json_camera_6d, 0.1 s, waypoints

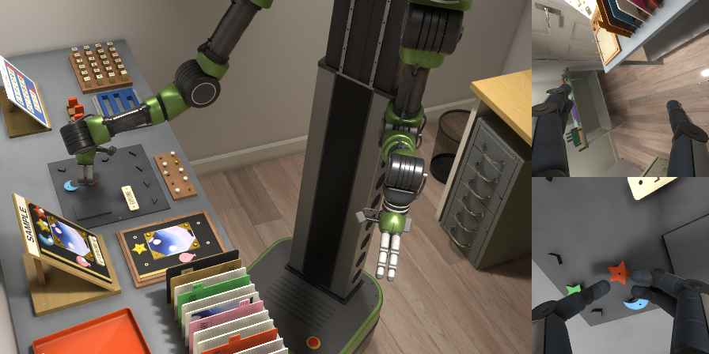R -510 -3 2025, -8 68 73, 4 74 -68, 24, tips 0 -21 129, 12 20 130, -12 20 130. L 260 215 1559, -21 97 -11, 7 13 99, 126, tips 0 75 145, 12 -74 147, -12 -74 147. Base. Camera 1434, 8 -73 -68
{"right": {"position": [-0.510, -0.003, 2.025], "rotation": [0.996, 0.022, 0.087, 0.043, 0.736, -0.676], "gripper": 0.024, "thumb": [0.000, -0.021, 0.129], "index": [0.012, 0.020, 0.130], "middle": [-0.012, 0.020, 0.130]}, "left": {"position": [0.260, 0.215, 1.559], "rotation": [-0.976, -0.195, 0.098, 0.074, 0.130, 0.989], "gripper": 0.126, "thumb": [0.000, 0.075, 0.145], "index": [0.012, -0.074, 0.147], "middle": [-0.012, -0.074, 0.147]}, "base": [0.000, 0.000, 0.000]}

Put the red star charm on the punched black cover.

{"right": {"position": [-0.509, 0.014, 2.040], "rotation": [0.996, 0.022, 0.087, 0.043, 0.735, -0.676], "gripper": 0.024, "thumb": [0.000, -0.021, 0.129], "index": [0.012, 0.020, 0.130], "middle": [-0.012, 0.020, 0.130]}, "left": {"position": [0.260, 0.216, 1.559], "rotation": [-0.976, -0.192, 0.102, 0.080, 0.123, 0.989], "gripper": 0.126, "thumb": [0.000, 0.075, 0.145], "index": [0.012, -0.074, 0.147], "middle": [-0.012, -0.074, 0.147]}, "base": [-0.001, 0.000, 0.000]}
